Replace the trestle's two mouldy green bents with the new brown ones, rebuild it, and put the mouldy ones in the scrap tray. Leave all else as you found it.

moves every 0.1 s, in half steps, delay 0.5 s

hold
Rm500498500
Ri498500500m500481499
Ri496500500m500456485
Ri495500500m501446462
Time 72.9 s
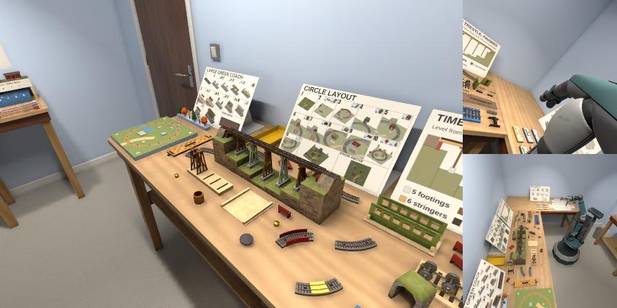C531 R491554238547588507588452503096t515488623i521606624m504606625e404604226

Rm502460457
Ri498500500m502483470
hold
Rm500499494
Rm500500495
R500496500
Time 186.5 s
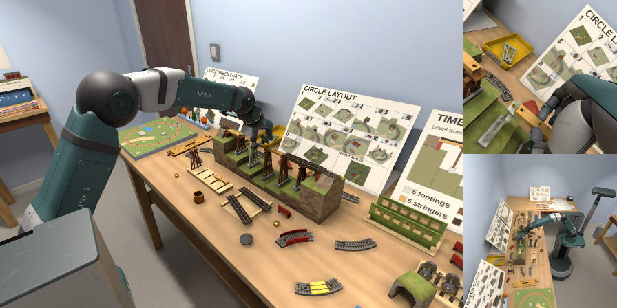C531 R519609442496600504574500568003t518532606i518558607m507544573e444533355

R500494500
R500490500m500500497
R500486500
R500488500m500500497
hold
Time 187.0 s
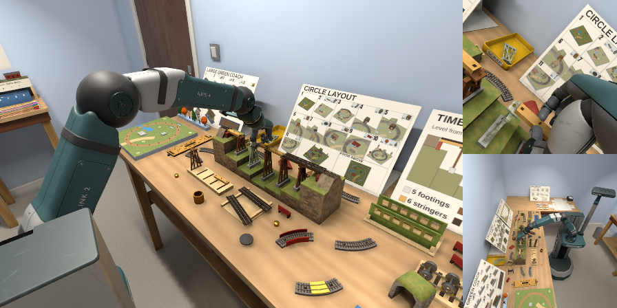C531 R519609442496600504574500568003t518533606i518558608m507544568e444533355

hold
Rm500501499
hold
R500494500
R500486500
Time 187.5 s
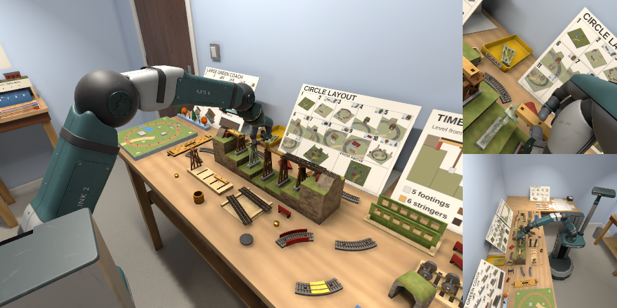C531 R519607442496600504574500568003t518533607i518558608m507544564e444532355

R492480499500498500500
R473480497500496500500
R451488498500494500500
R427506497500490500500
R411524497500488500500
R407538496500488500500
R409548498500488502500
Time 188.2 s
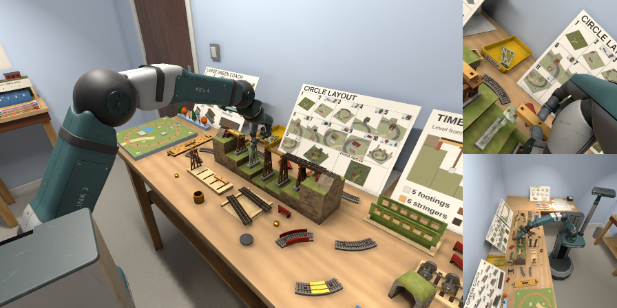C531 R518604442496600504573500568003t518533607i518558608m507545563e442531353

R411556499498488502500
R413560499500486502500
R415562499500486500500
R419566498500488500500
R427568499500488502500
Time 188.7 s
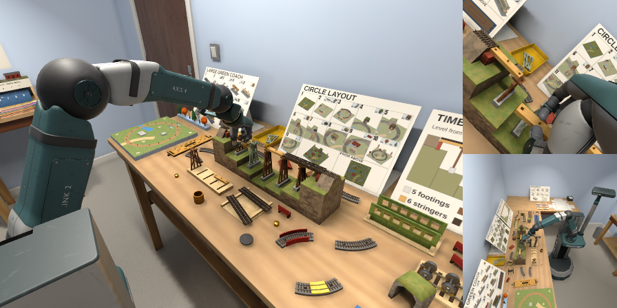C531 R498609440496600504567499575003t518533607i518558608m507545563e432525348

R437566500500490502500
R456554500500492502500
R472542500
R488530500
R496522501
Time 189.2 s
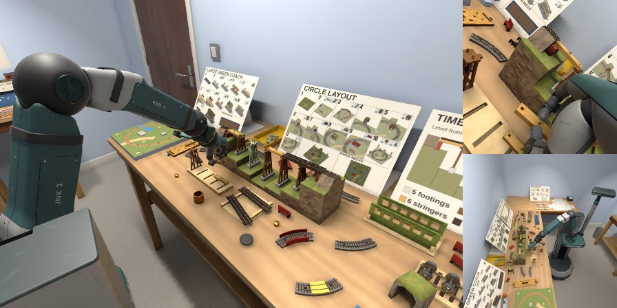C531 R476625439496600504557499582003t518533607i518558608m507545563e427524349

R498514500
R498508502
hold
hold
hold
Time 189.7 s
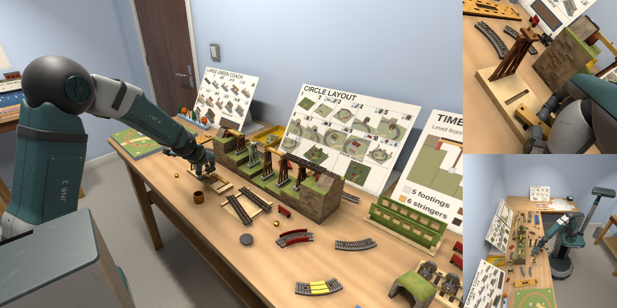C531 R468637439495600503554500584003t518533607i518558608m507545563e428526353

Rt500502499i501496498
R502500500t500501500i500499500
Rt500498500i500502500
R500496500t500495501i499504499
R500484500t499490499i499511499m500499502
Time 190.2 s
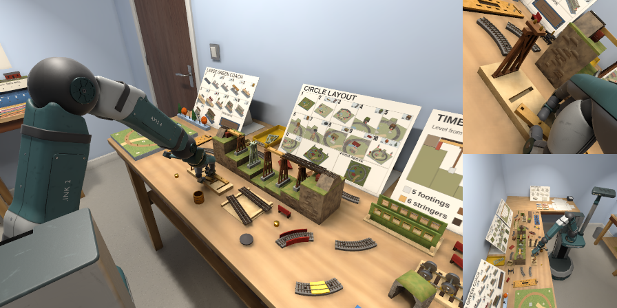C531 R468639439495600503554500584003t518533607i518558608m507545563e428526354

R502470500t498485501i498519499m500499506
R512460502500502500500t497489501m500498507
R527452505500504500500t499493500i499509500m500500506
R548440512500508500500m500500505
R567432516500512502500m500501504
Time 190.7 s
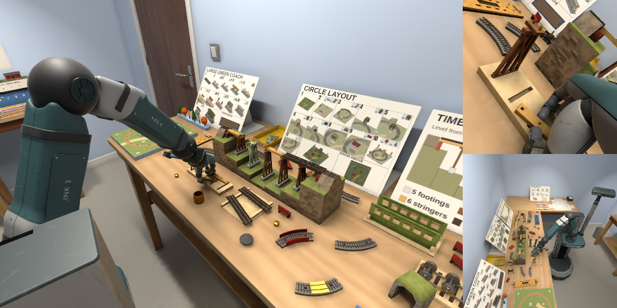C531 R468638439495600503554500584008t518529607i518561608m507545563e428526353

R579432518500514502500
R587438517502516502500
R591444516502516502500
R595450516502516502500
R599462517504518501500
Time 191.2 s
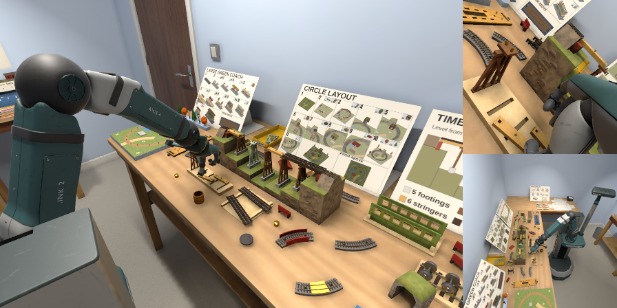C531 R475625441495600504557500582030t516516607i516579607m507543572e428524349

R595476514504520503500
R578496510504518503500
R555514505506514503500
R528522500504508501500
R512520498502504500500
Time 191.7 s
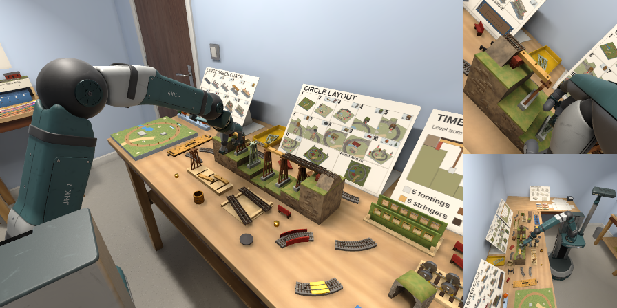C531 R498610446493600506569500573031t516516607i516579607m507544574e436529354

R502510498
R500504498
hold
hold
R500502500t500505499i500495500
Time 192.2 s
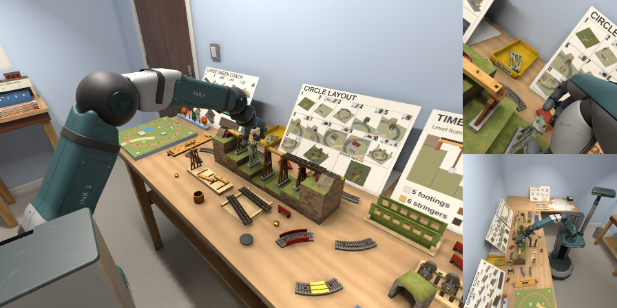C531 R513611449491599510577501564031t516516607i516579607m507544574e443534358

R498504500
Ri500495500
R500502500t501503500i501495500
Ri501495500
Rt500502500i500495500
Rt500502500i500495500
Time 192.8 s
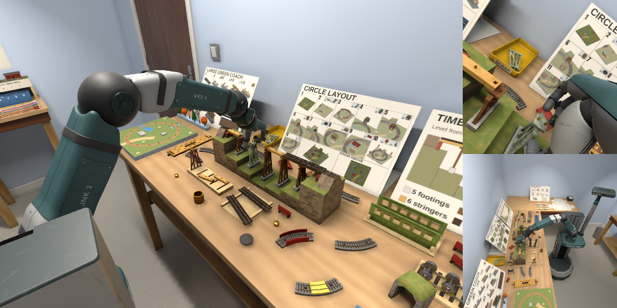C531 R513612449491599511577500563027t516518607i516576607m507544574e443534358

Rt500499500i500499500
Rt500502499i500499499m500500499
Rt500504499i500497498m500500497
Rt500505499i501495498
Rm500500497
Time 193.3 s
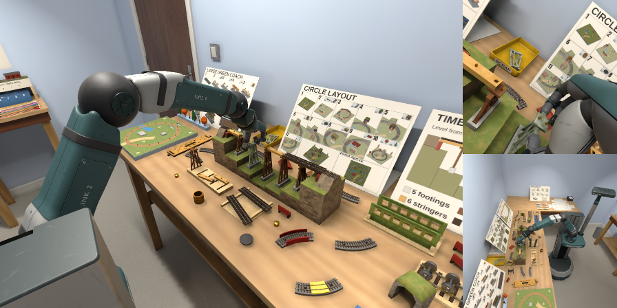C531 R513613449491599511577500563019t517522606i517569608m507544574e443534358

Rt501505499i501494499m500500497
Rm500500497
R500498500i501494498m500500497
R500492500
R500484500t500505498m500500497
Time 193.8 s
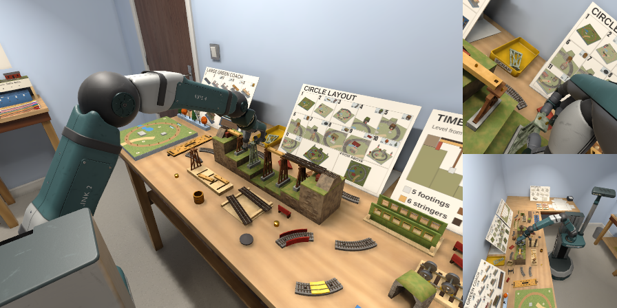C531 R513613449491599511577500563017t517523606i517568607m507544571e443534358

R498472500
R500462498m500500497
R505450491500502500500
R511438478500504500500
R521422461500508500500m500501499
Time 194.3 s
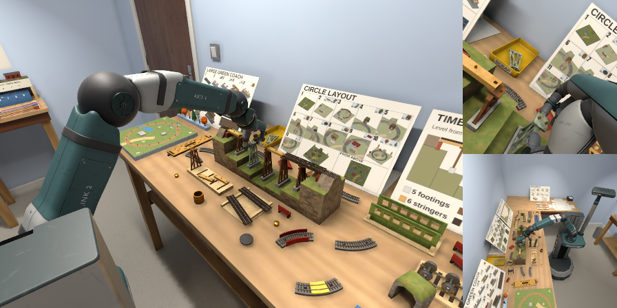C531 R513611449491599511577500563017t518524606i517568608m507544566e443533357

R529412446500510500500
R540418432500512500500
R546430421498516500500
R550446417498516500500
R548460417500516500500
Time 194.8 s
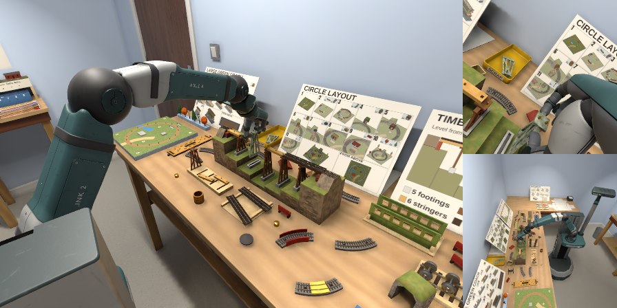C531 R515597444492599511579500561017t518524606i517568608m507544563e441530353

R540476432500514500500
R530488450500510500500
R518496471
hold
hold
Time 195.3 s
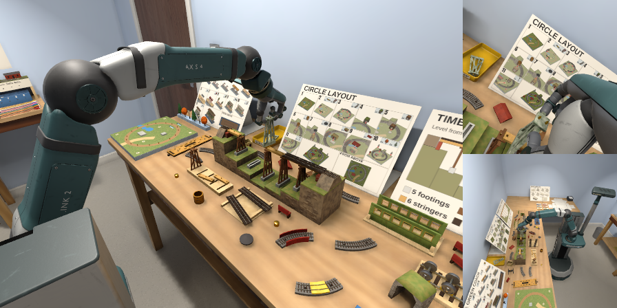C531 R528579423494599512587500549017t518525606i517568608m507545563e439526344

hold
hold
R500500500500500500500 B504500500
B510500500
B519500500
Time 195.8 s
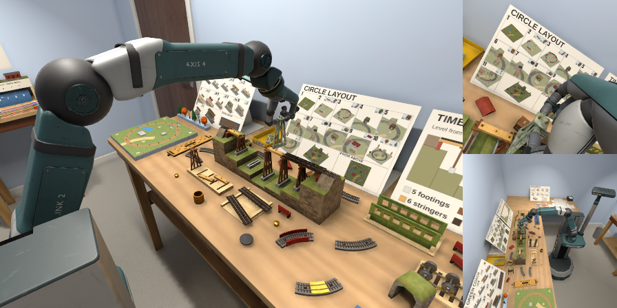C531 R531578419494599512589500546017t518525606i517568608m507545563e440525342

B526500500
B534500501
B541500501
B547500500
B553500500
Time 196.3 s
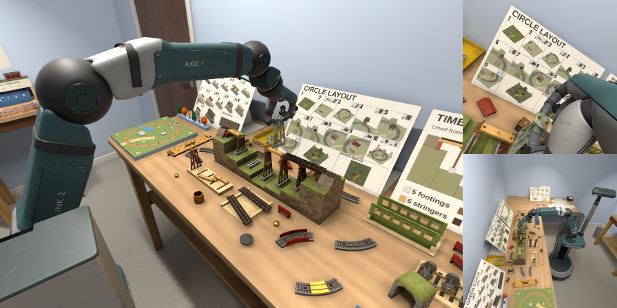C531 R528578423494599512589500546017t518525606i517568608m507545563e438525345

B559500500
B563500501
B567500501
B570500500
B572500500
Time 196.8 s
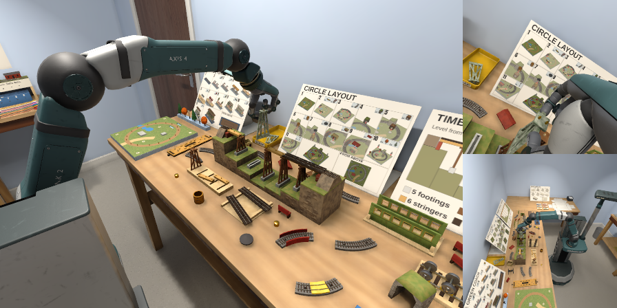C531 R517578441494599512589500546017t518525606i517568608m507545563e426525364

B573500500
B574500501
B574500500
B572500500
B571500500
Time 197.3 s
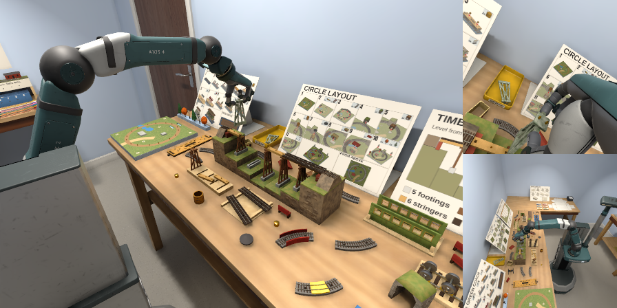C531 R498578471494599512589500546017t518525606i517568608m507545563e407525394

B568500501
R500500500 B564500501
B559500500
B554500500
Rt499504499 B548500500
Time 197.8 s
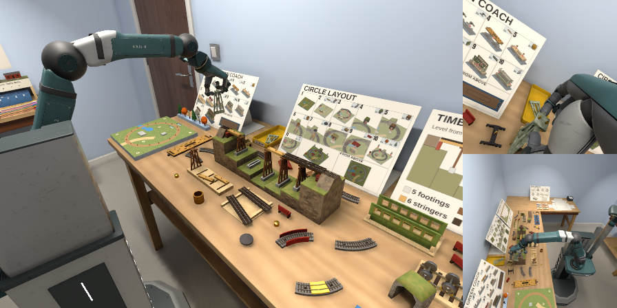C531 R478578504494599512589500546017t518525606i517568608m507545563e387525427

B542500500
B535500500
B528500500
B520500500
B513500500
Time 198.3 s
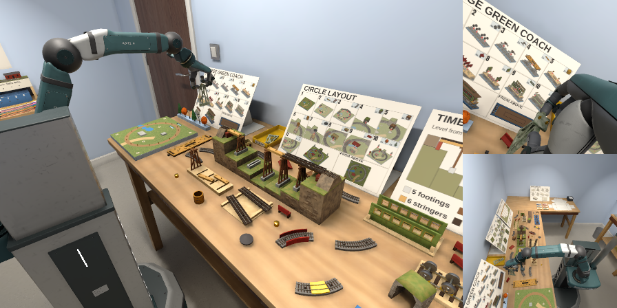C531 R462578530494599512589500546017t517525606i517568608m507545563e371525453

hold
hold
hold
hold
hold
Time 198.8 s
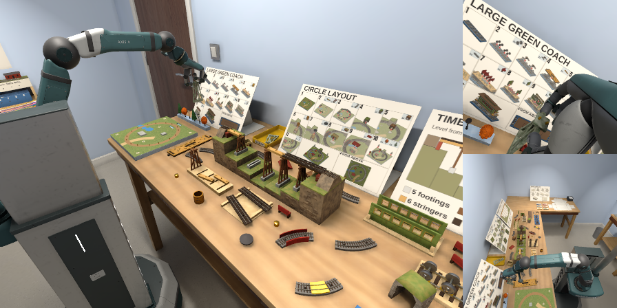C531 R455578541494599512589500546017t517524607i517568608m507545563e364525464

hold
R502500498
R512500486502506502500
R529500472504514501500
R552500453508522503500
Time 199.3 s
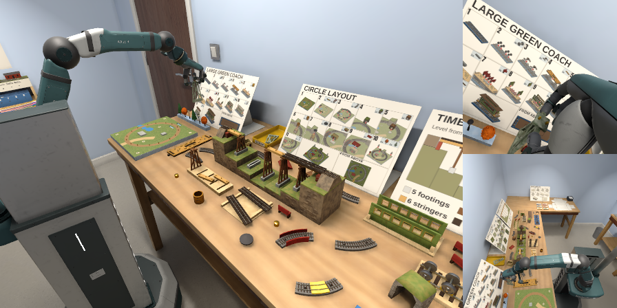C531 R455578542494599512589500546017t517524607i517568608m507545563e364525464

R571502438510530503500
R584506433513534504500
R592510432512536502500
R596516435514534502500
R597520439516534500500
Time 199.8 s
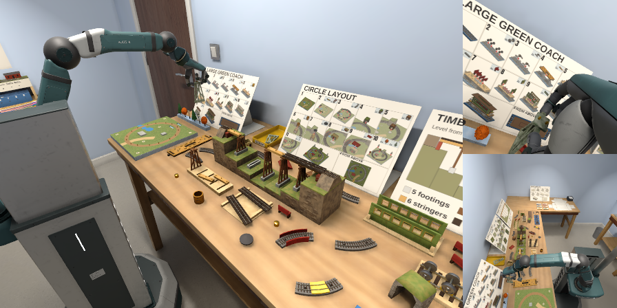C531 R461578536494599516593500538017t517524607i517568608m507545563e366526463

R598524445518534500500
R601530451520534499500
R601536457522534497500
R600542463522532495500
R597548469523530493500
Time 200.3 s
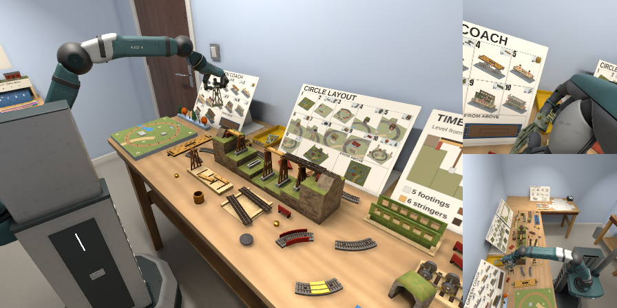C531 R484581521498596529600500507017t517524607i517568608m507545563e377531462

R594556480525528493500
R591562488527528490500
R588568497529526488500
R577570506528522486500
R566570514526518485500
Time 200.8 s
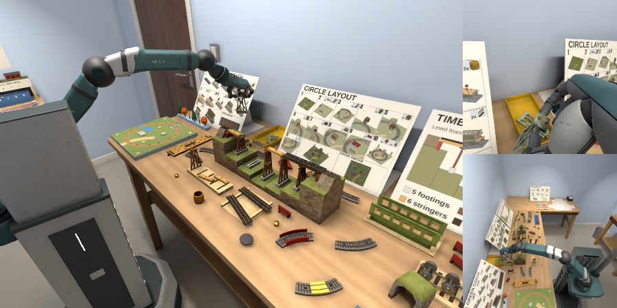C531 R511591512510588546598500478017t517524607i517568608m507545563e393544462

R548558516523512487500
R532542512517508490500
R517520508
R506506503504502498500
hold
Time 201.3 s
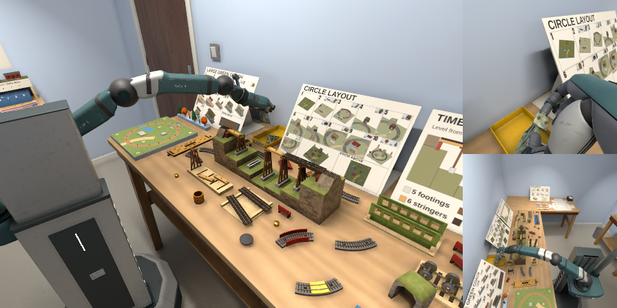C531 R533608513528573562591500458017t517524607i517568608m507545563e406564464

hold
R501522490
R504544481500502500500
R502548484
R501536492498500500500
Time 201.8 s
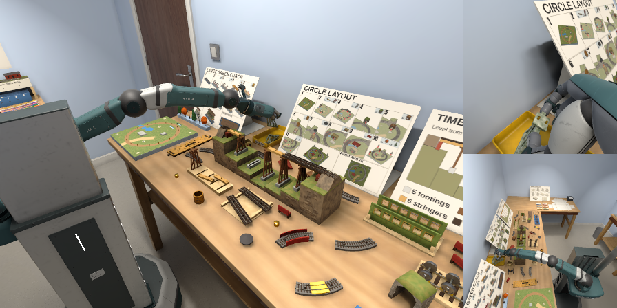C531 R537613515534567566589500455017t517524607i517568608m507545563e409570465

R494530489492498503500
R493528479485494508500
R492528473481492510500
R492528473479490511500
R495530474479490511500
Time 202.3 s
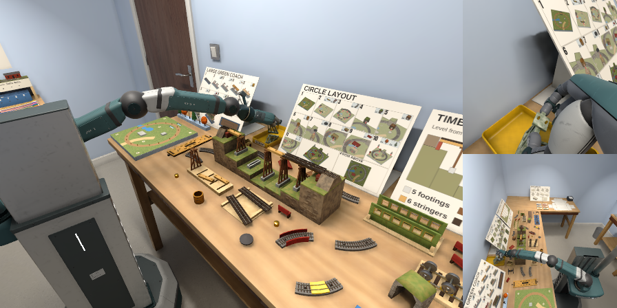C531 R538622512534568565589500454017t517524607i517568608m507545563e410572464

R499528480481490509500
R500518488489492506500
hold
hold
R500500500500500500500
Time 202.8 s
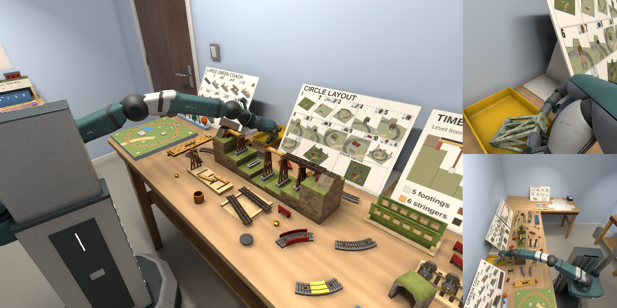C531 R536630506524580556592500460017t517524607i517568608m507545563e412575462

hold
Rt501503499i501495499
Rt500501500i500498500
R500502500t500499500i500501500
R500498500t499497500i499503499
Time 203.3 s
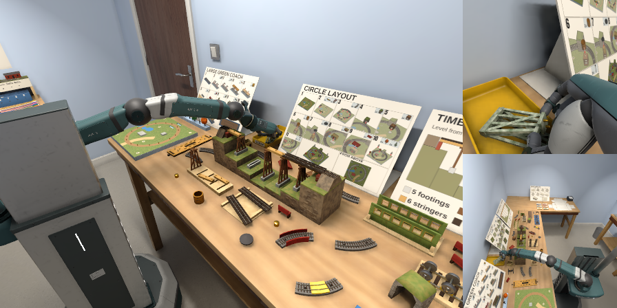C531 R536632504520583552593500463017t517524607i517568608m507545563e413577462

R500492500t499494501i500505499
R498478498t497492501i499510499m500499505
R496466499t499494500i499507500m500499506
R478458503496496501500m500500506
R455458508490490503500m500500506
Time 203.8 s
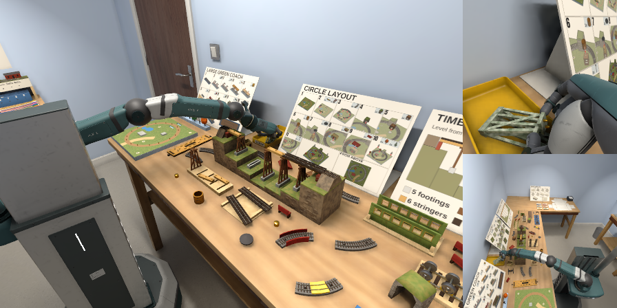C531 R536632504520583552593500463020t517523607i517570608m507545563e413578462

R427456513485484506500t501500500m499500505
R405462516483478506500
R393468518481476507500m500500502
R389476516479474507500
R387482519478472505500
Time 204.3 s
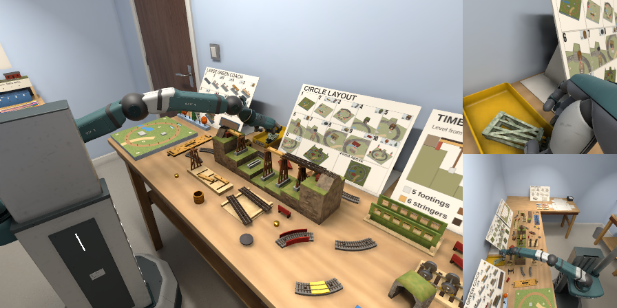C531 R531624505518585550594500466031t515515607i516579607m507544570e409568462

R388484521480470505500
R388486521480470505500
R388488521480470503500
R386492523480468501500
R386494523480466501500
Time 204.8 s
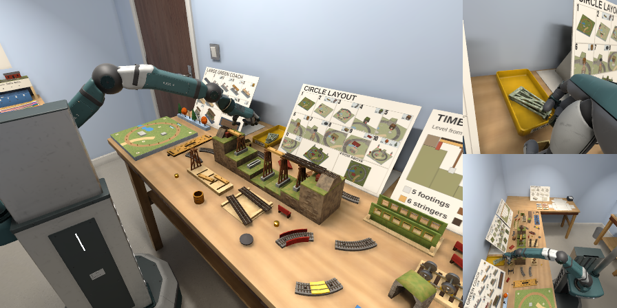C531 R504617508506593537599499487031t516515607i516579607m506544574e392543461

R386494523482466500500
R386494521484466498500
R384496521484466498500
R384498523484466498500
R384500523486464498500
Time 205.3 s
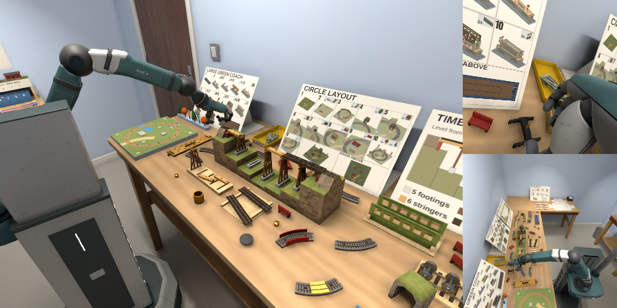C531 R474614511498598521599499516031t516515607i516579607m506544574e374528459

R384500523487466496500
R388500521491468495500
R398500519492472497500
R419500516494478499500
R444502515498486500500
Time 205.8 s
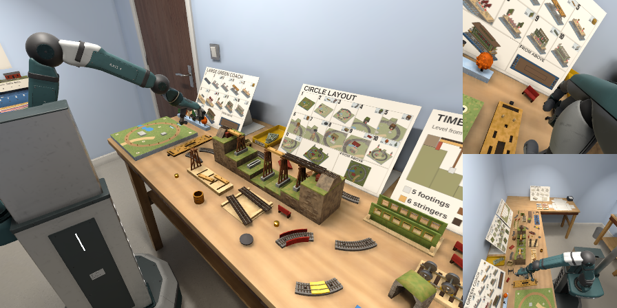C531 R444614514498600506589499545031t516515607i516579607m506544574e355520454

R469502510
R487500508500498502500
hold
hold
hold
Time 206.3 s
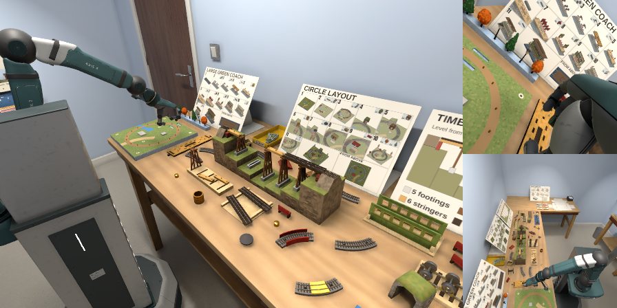C531 R422614517501600500577499563031t516515607i516579607m506544574e342517448

R500500500
B497500500
B489500500
B477500500
B464500500
B453500500
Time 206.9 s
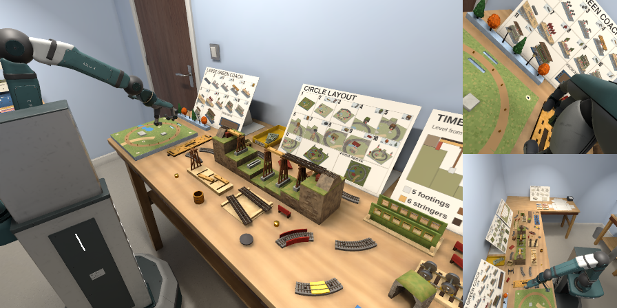C531 R420614518500600500577500564031t516515607i516579607m506544574e342517448

B444500500
B438500500
B434500500
B434500500
B435500500
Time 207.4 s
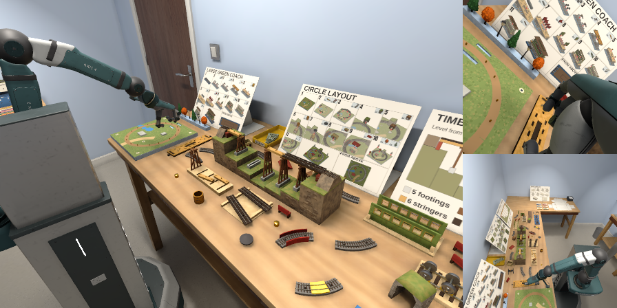C531 R426614509500600500577500564031t516515607i516579607m506544574e349517436

B439500500
B445500501
B454500501
B464500500
B477500500
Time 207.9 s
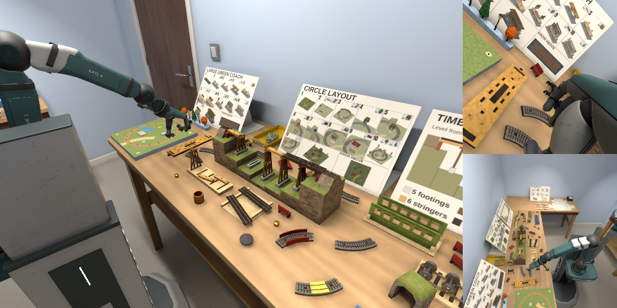C531 R443614480500600500577500564031t516515607i516579607m506544574e367517407

B489500500
hold
hold
hold
hold
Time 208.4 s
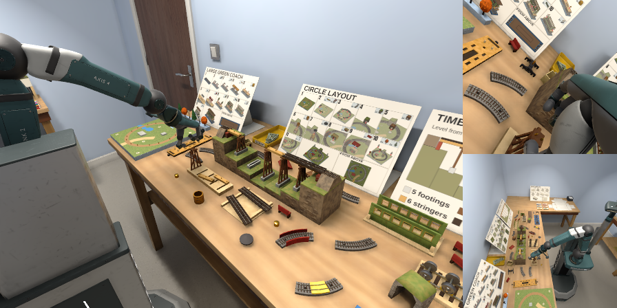C531 R456614459500600500577500564031t516515607i516579607m506544574e378517388

hold
R498518500
R498534498500502502500
R498532498
R500518500
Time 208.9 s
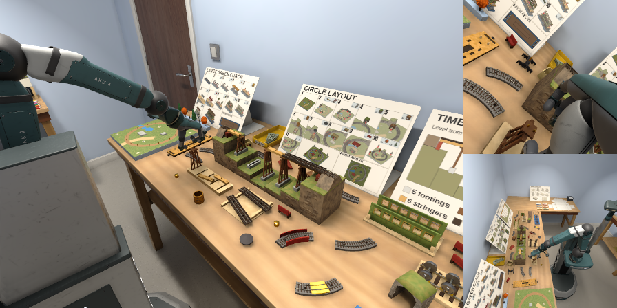C531 R457614458500600500577500564031t516515607i516579607m506544574e379517388

R500508500
hold
hold
hold
R498502500t500505499i500495500
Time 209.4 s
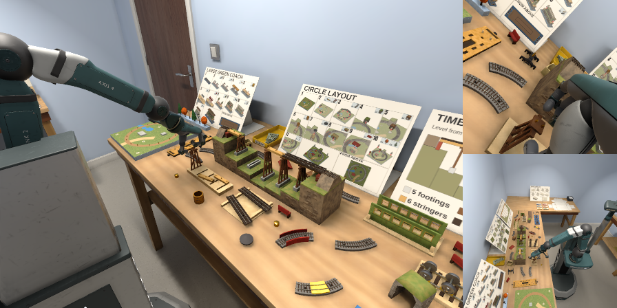C531 R457619458499600500577500564031t516515607i516579607m506544574e381517390

R498506500
R500504500502502500500i500495500
Rt501504500i501495500
R500500500500500500500i501495500
Ri501495500
Rt500502500i500495500
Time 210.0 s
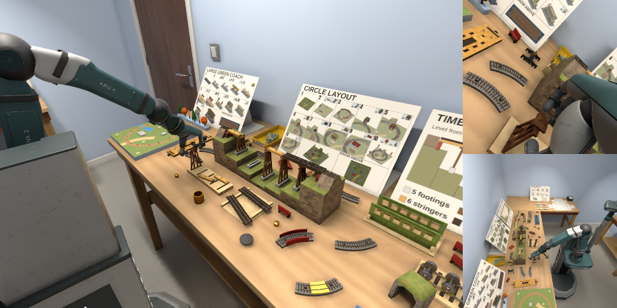C531 R456620458499600500577500564026t516519607i516575608m506544574e381517390

Rt499497500i500499500
Rt499500499i500498499m500500499
Rt500503498i501497498m500500497
Rt501505498i501496498
Rt501505499i501495499m500500497
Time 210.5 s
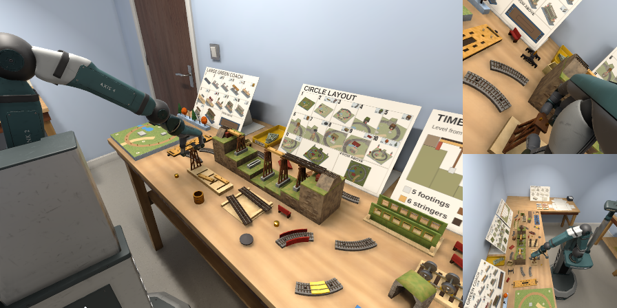C531 R456621458499600501578500563019t517522607i517568608m506544574e382517390

Rt500505500i500494499m500500497
Rt500504499m500500497
R500498500i501494498m500500497
R500492500m500500497
R500484500
